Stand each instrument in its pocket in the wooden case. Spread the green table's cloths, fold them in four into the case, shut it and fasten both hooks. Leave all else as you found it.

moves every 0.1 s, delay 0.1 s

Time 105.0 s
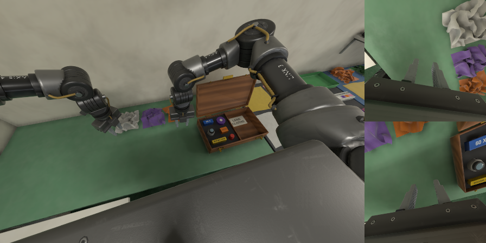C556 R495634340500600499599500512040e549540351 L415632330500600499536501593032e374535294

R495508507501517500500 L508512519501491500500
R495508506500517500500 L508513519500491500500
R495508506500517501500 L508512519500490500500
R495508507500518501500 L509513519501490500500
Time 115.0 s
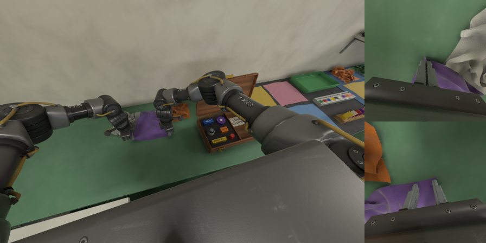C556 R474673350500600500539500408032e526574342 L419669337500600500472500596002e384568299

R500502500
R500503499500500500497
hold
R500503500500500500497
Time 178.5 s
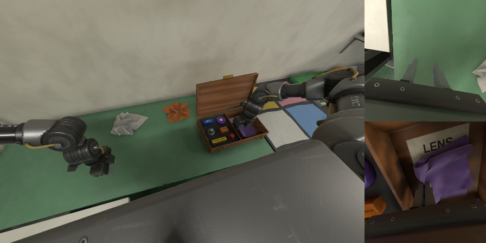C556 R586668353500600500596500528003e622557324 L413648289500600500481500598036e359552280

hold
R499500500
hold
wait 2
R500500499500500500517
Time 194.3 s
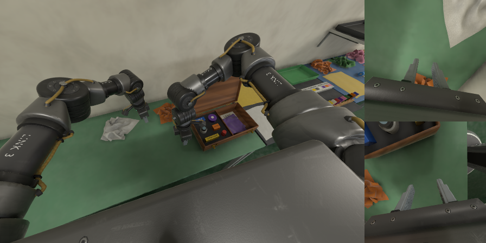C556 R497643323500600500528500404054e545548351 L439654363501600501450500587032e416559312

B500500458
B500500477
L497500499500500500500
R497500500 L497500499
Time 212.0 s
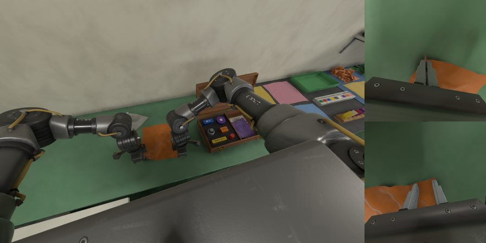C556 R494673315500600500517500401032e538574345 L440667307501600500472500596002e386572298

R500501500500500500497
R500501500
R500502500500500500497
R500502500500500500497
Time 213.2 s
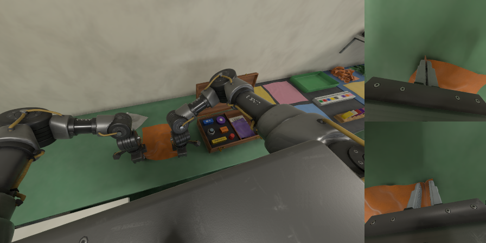C556 R494673315500600500517500402018e538574346 L440667307501600500472500596002e386572298

hold
R500502500500500500497
hold
R501503500500500500497
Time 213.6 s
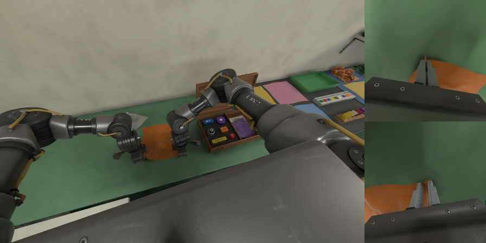C556 R494673315500600500517500402013e538574345 L440667307501600500472500596002e386572298

hold
R501502500500500500497
hold
R500503500500500500497
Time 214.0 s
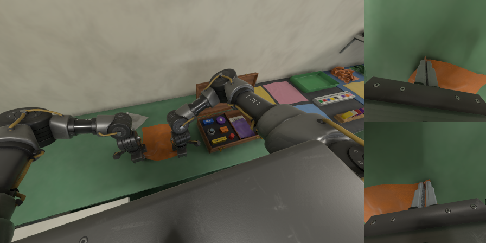C556 R494673315500600500518500402005e538574346 L440667307501600501472500596002e386572298

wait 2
R500502500
hold
R500502500500500500507
hold
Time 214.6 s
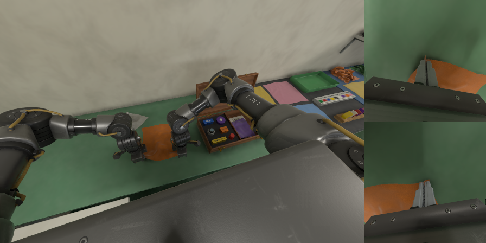C556 R494673315500600500518500402002e538574345 L440667307501600500472500596002e386572298

hold
hold
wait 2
R501497500499501500490 L500498500500501500500
R501491501 L500496500500502500500
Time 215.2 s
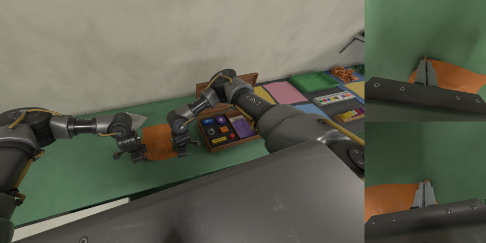C556 R494673315500600500517500402002e538574346 L440667307501600500473500596002e386572298

R502485501500501500500 L499495499500503500500
R503483499 L498495498499503501500
R503488498500501500500 L498497497499504501500
R504494497 L498499495500505500500
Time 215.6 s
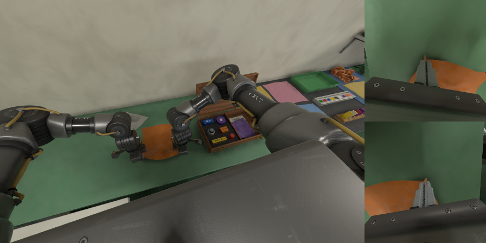C556 R495667315500600500516500401002e539571347 L440664307500600500477500597002e385571298

R505497497 L498501494500505500500
R504499497 L499503494500505500500
R502505498 L499507496
R501510498 L499510498
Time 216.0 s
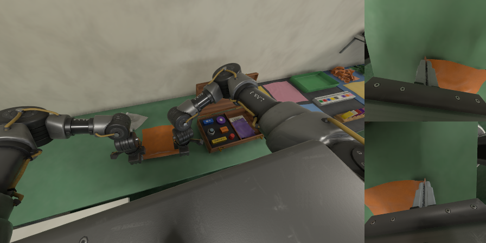C556 R497666314500600500516500401002e540570347 L439665304500600500484500599002e385571298

R500513500 L500513500
R500513500 L500513501
R500511500 L500511500
R500508500 L500508500
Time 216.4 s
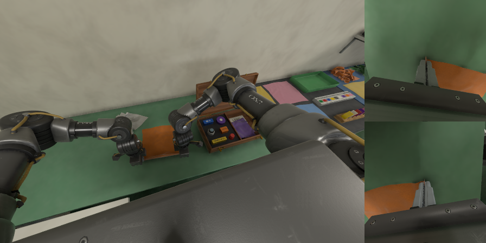C556 R496671313500600500516500401002e540574346 L439670304500600500484500599002e385575297

R501508500 L500505500
L500503500
R501502500
hold
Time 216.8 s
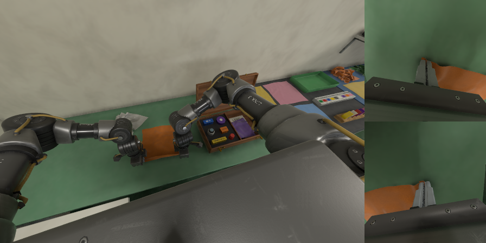C556 R496673314499600500516500401002e541575346 L439673304500600500484500599002e385576296

hold
R501501500499500499530 L501500495500501500530
R501499500 L502501489
R501498500500500499500 L501501489
R500496500 L501499494
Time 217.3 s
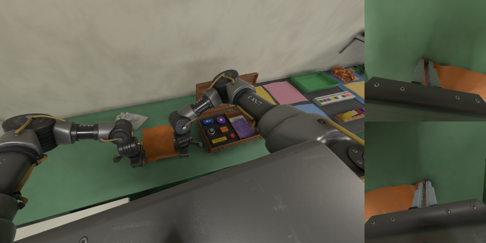C556 R497672313500600499516499401013e540575346 L440673302500600500485500599015e385577296

R500494500 L500496498
R500490501 L500490500
R500481502 L500480501
R499474504e498476506 L500472504e499475508
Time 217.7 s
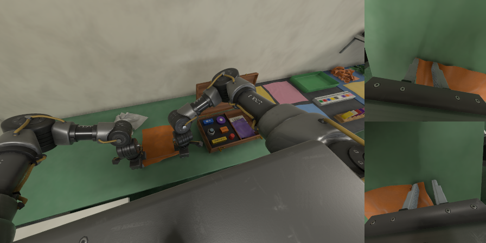C556 R497670314501600500516499401032e540573346 L440671300500600500485500599032e385576296

R497476513500499500500 L499472513500499500500e502466512
R496484522 L497480523e503468511
R495492529 L495490531500499500500
R495497532 L495496534500499500500
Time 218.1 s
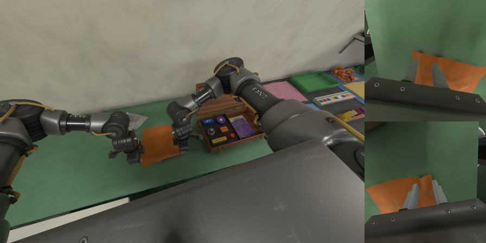C556 R496661319501600500517500401032e541564349 L439660306500600500484500599032e385564300

R494500533500499500500 L495500535
R494500533 L495500535500499500500
R495499532500499500500 L495500534
R495499532 L495499534500499500500
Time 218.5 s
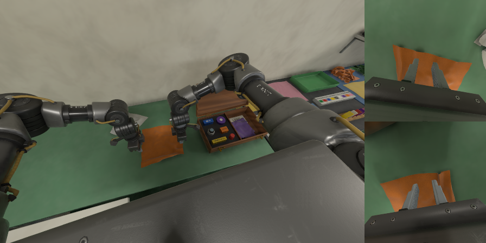C556 R493660332501600499517499402032e544562349 L437659320500600500482500598032e387562301

R495500532 L495500535500498500500
R494501532501499500500e496494500 L495500535
R494502531 L495502534501499500500
R495503530 L494503533
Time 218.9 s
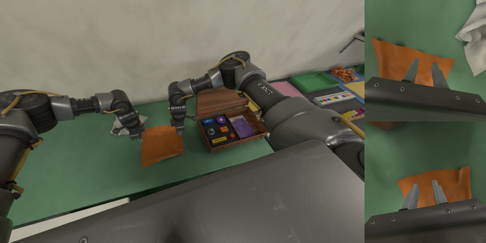C556 R491660346501600499518499402032e543560349 L435659335500600499480501598032e392561304

R496506527 L495506529
R497509522 L496508524
R497509516500499500500 L498509517
R498507510 L498507511
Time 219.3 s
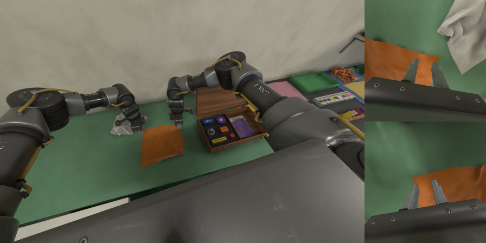C556 R489663358501600499519499402032e540561349 L433662347500600500480500598032e399562307

R499503505 L499504505
hold
L500500500500499500500
hold
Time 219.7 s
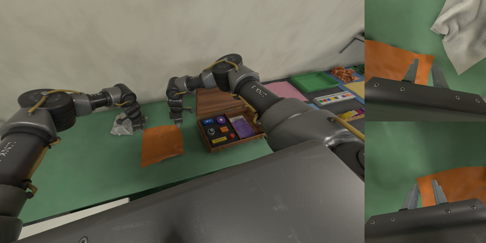C556 R489665360501600499520499402032e538562348 L433664350500600500480500598032e402564307

hold
R499506500501501501500 L500507500500500501500
R499512500 L500514499
R500516500 L501517499
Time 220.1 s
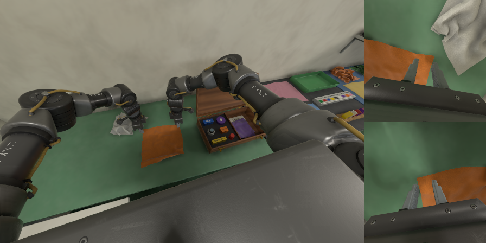C556 R489665360501600500519500402032e538563348 L432665351500600500479500598032e402565308

R500516500500500501500 L501516500
R500513499 L500513500
R500509499 L499509500
L500504500
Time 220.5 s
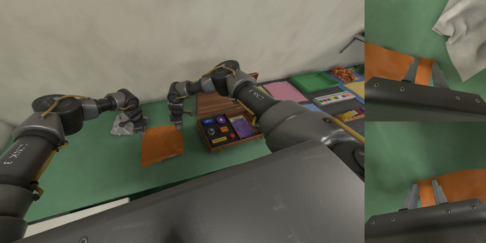C556 R489672360500600500519500402032e538568347 L433672350500600500479500598032e405569307

hold
hold
hold
hold
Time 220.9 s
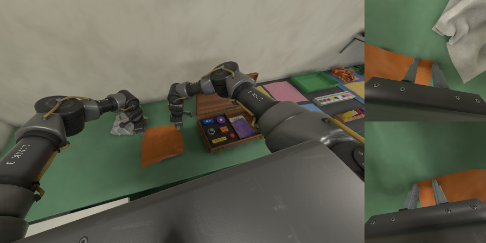C556 R489673360499600500519500402032e538568347 L433673350499600500479500598032e405570307

R500501502500499499500 L500501500501499500500
R499501504 L500501502
R499502506500498500500 L499501503500499499500
R499502508 L499502505500498499500
R499502509500498500500 L499501506500498500500
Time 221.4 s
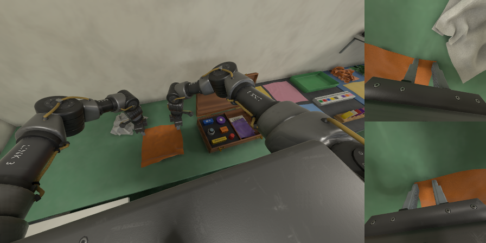C556 R488673362500600500521500402032e536568347 L432673351500600500478500598032e405570307

R498502510 L499502506500498500500
R498502511500498500500 L499502506500498500500
R498502510500498500500 L499502506500498500500
R498502510 L499501506
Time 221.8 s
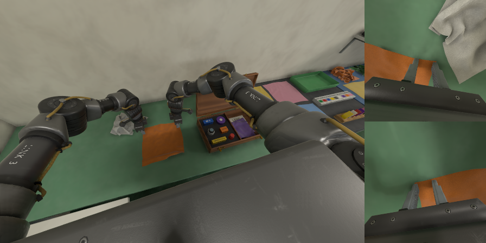C556 R487673366500600500523500403032e534568347 L432673353500600500475500597032e407571308

R498502510500498500500 L498502506500498500500
R499502508 L499502505
R499502507 L499502504
R499502505500499500500 L499501503500499500500
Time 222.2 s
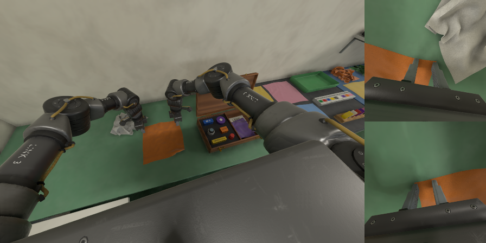C556 R487673369500600500525500403032e532569346 L431673356500600500473500596032e409571308

R499502504
L500502501
hold
hold
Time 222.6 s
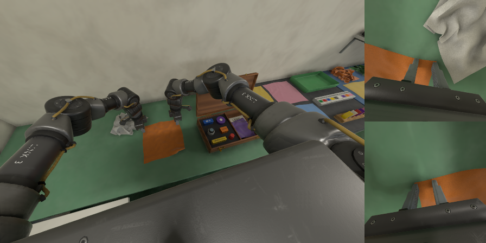C556 R486673371500600500526500404032e530569345 L431673356500600500472500596032e410571308

R500496500 L500496500
R501489500 L500489500
R501480500501499500500 L500480499500500501500
R501476495 L501475495
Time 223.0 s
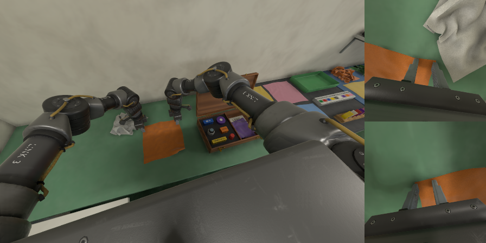C556 R487671370500600500526500404032e532567346 L431671356500600500472500596032e409570308

R503477483500500500500 L504477483500501500500
R506484471500501499500 L506484471
R507491464500502500500 L508491463500501500500
R508496461500502500500e517498503 L509496461500502500500
